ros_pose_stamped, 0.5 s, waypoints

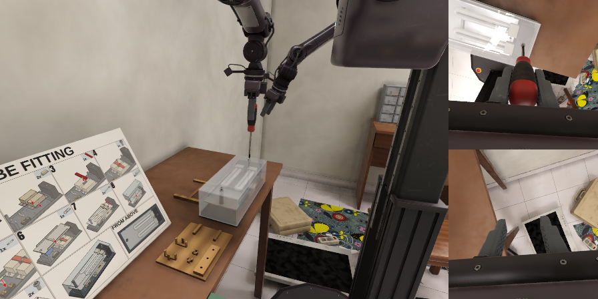R 345 -463 203, 39 -14 -91, -34 -94 0, 46. L 358 -135 260, 0 0 -100, 7 -100 0, 29. Base. Camera 216 727 454, 25 -90 -35, -96 -27 2
right_pose: {position: {x: 0.3452, y: -0.4625, z: 0.2034}, orientation: {x: 0.962, y: -0.168, z: 0.212, w: 0.038}}
right_gripper: {position: 0.0455}
left_pose: {position: {x: 0.3580, y: -0.1350, z: 0.2601}, orientation: {x: 0.999, y: 0.036, z: 0.001, w: 0.001}}
left_gripper: {position: 0.0292}
base: {forward: 0.0000, left: 0.0000, turn_left: 0.000}

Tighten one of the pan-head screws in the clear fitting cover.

right_pose: {position: {x: 0.3451, y: -0.4626, z: 0.2035}, orientation: {x: 0.962, y: -0.168, z: 0.212, w: 0.038}}
left_pose: {position: {x: 0.3570, y: -0.1354, z: 0.2527}, orientation: {x: 0.977, y: -0.212, z: 0.002, w: 0.000}}
left_gripper: {position: 0.0199}
base: {forward: 0.0000, left: 0.0001, turn_left: 0.000}
